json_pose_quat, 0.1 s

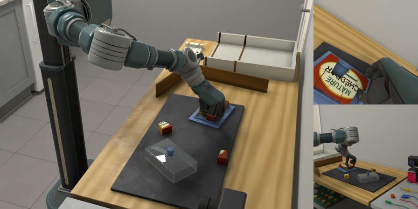R 574 -103 45, 1 6 -100, 99 -17 0, 23, tips 15 21 124, 15 73 125, 6 44 64, -10 42 57, -22 41 52. Base. Camera 756 -1197 758, -28 80 -52, 94 33 0
{"arm": {"position": [0.574, -0.103, 0.045], "rotation": [0.018, -0.763, -0.646, -0.022], "gripper": 0.023, "thumb": [0.015, 0.021, 0.124], "index": [0.015, 0.073, 0.125], "middle": [0.006, 0.044, 0.064], "ring": [-0.010, 0.042, 0.057], "little": [-0.022, 0.041, 0.052]}, "base": [0.000, 0.000, 0.000]}

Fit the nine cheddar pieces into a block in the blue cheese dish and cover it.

{"arm": {"position": [0.573, -0.103, 0.059], "thumb": [0.015, 0.020, 0.124], "middle": [0.006, 0.043, 0.071], "ring": [-0.010, 0.041, 0.063], "little": [-0.021, 0.040, 0.055]}}
